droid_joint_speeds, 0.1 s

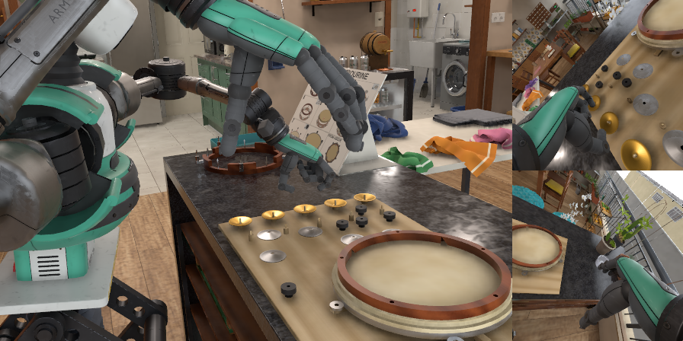R joints 100 104 -42 129 96 -102 41, 302 -394 328, 5 -2 -100, 96 -29 5, 96, tips 15 -12 123, 21 106 124, 4 106 125, -13 107 122, -28 104 102. L joints 103 62 -103 126 57 -64 65, 470 154 61, -1 0 -100, -99 15 0, 31, tips 16 -15 108, 16 -79 108, 6 -44 74, -10 -40 66, -22 -40 59. Torso joints 279. Base. Camera 193 -840 444, 16 94 -30, 98 -19 -6

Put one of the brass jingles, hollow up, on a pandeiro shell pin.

[0.00, 0.00, 0.00, 0.00, 0.00, 0.00, 0.00, 0.00, 0.000, 0.000, 0.000, 0.000, 0.000, 0.000, 0.000, 0.000, 0.000, 0.000, 0.000, 0.000, 0.000, 0.000, 0.000, -0.04, 0.03, -0.02, -0.01, 0.00, 0.11, -0.13, 0.68, 0.000, 0.000, 0.000, 0.000, 0.000, 0.000, 0.000, 0.000, 0.000, 0.000, 0.000, 0.000, 0.000, 0.000, 0.000, 0.000, 0.000, 0.000, 0.00]
